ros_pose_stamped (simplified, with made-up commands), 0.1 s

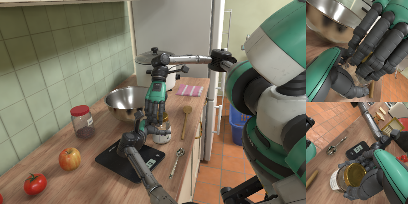R 380 -243 113, 0 -1 -100, 20 98 -1, 59, tips 15 12 124, 21 86 125, 3 86 125, -12 80 122, -28 81 109. L 377 -245 58, -82 -44 -36, -47 88 0, 68, tips 16 -5 125, 22 -88 125, 4 -90 125, -12 -90 121, -27 -87 109. Camera 365 471 525, 5 -90 -44, -100 -3 -6
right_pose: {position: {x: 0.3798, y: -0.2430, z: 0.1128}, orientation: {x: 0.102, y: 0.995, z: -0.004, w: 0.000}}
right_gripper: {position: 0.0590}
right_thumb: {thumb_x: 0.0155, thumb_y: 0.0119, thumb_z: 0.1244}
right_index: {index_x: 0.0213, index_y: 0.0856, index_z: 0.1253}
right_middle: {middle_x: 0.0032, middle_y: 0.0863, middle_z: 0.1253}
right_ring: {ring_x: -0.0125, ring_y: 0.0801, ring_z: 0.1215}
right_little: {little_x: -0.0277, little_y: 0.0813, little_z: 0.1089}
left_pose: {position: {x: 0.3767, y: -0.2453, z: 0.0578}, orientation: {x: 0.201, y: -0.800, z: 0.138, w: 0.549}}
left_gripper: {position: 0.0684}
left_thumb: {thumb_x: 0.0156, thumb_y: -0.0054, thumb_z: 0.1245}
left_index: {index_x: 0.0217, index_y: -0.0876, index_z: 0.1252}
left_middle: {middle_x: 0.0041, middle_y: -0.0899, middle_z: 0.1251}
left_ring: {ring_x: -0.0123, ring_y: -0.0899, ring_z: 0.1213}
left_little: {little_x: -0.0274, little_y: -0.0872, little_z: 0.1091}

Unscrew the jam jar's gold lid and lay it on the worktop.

right_pose: {position: {x: 0.3799, y: -0.2441, z: 0.1114}, orientation: {x: -0.124, y: 0.992, z: -0.004, w: -0.003}}
right_gripper: {position: 0.0441}
right_thumb: {thumb_x: 0.0170, thumb_y: 0.0531, thumb_z: 0.1125}
right_index: {index_x: 0.0202, index_y: 0.0618, index_z: 0.1223}
right_middle: {middle_x: 0.0046, middle_y: 0.0714, middle_z: 0.1232}
right_ring: {ring_x: -0.0124, ring_y: 0.0743, ring_z: 0.1207}
right_little: {little_x: -0.0276, little_y: 0.0818, little_z: 0.1090}
left_pose: {position: {x: 0.3777, y: -0.2450, z: 0.0579}, orientation: {x: 0.200, y: -0.799, z: 0.136, w: 0.550}}
left_gripper: {position: 0.0537}
left_thumb: {thumb_x: 0.0162, thumb_y: -0.0495, thumb_z: 0.1155}
left_index: {index_x: 0.0209, index_y: -0.0654, index_z: 0.1232}
left_middle: {middle_x: 0.0038, middle_y: -0.0755, middle_z: 0.1231}
left_ring: {ring_x: -0.0126, ring_y: -0.0825, ring_z: 0.1214}
left_little: {little_x: -0.0267, little_y: -0.0858, little_z: 0.1096}
